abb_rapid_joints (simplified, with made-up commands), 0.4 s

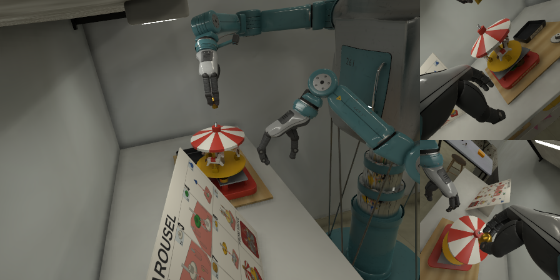R joints 95 30 -83 81 101 -62 -22, 551 -68 1082, 0 0 -100, 35 94 0, 19, tips 14 29 124, 24 63 126, 7 64 125. L joints 24 13 -42 126 -2 -101 40, 416 73 930, 2 0 -100, -100 8 -2, 59, tips 15 -10 124, 24 -84 125, 6 -85 125. Torso joints 346. Base. Camera 700 712 1338, -14 -89 -44, -97 21 -13
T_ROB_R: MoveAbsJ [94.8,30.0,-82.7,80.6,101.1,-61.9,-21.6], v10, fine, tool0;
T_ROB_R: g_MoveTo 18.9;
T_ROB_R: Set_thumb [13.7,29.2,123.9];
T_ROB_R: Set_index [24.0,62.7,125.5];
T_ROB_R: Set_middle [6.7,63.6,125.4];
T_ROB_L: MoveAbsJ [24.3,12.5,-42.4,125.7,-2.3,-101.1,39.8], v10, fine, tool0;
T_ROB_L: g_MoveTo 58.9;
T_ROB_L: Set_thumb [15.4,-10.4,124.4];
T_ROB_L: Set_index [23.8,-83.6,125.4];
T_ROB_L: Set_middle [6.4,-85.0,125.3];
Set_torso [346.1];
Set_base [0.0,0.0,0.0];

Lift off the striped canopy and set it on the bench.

T_ROB_R: MoveAbsJ [94.8,29.8,-82.7,80.4,101.2,-62.0,-21.9], v10, fine, tool0;
T_ROB_R: g_MoveTo 3.5;
T_ROB_R: Set_thumb [14.4,40.7,120.9];
T_ROB_R: Set_index [22.9,56.8,123.4];
T_ROB_R: Set_middle [6.5,57.0,122.4];
T_ROB_L: MoveAbsJ [25.8,12.7,-40.3,126.7,0.8,-104.2,37.9], v40, fine, tool0;
T_ROB_L: g_MoveTo 60.8;
T_ROB_L: Set_thumb [15.4,-8.7,124.4];
T_ROB_L: Set_index [23.8,-85.0,125.5];
T_ROB_L: Set_middle [6.4,-84.9,125.2];
Set_base [-0.1,-0.1,0.0];
